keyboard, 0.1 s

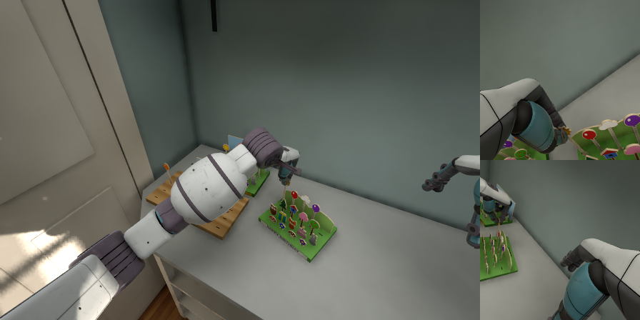R 444 362 305, 0 100 0, 13 0 99, 119, tips 21 -14 152, 30 130 154, 6 130 155. L 161 521 574, 10 99 11, -56 15 -81, 0, tips 21 -48 153, 25 -66 155, 9 -56 78. Base. Head 7 37. Camera 685, 0 61 79, 100 0 0

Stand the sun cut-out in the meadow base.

L> f3
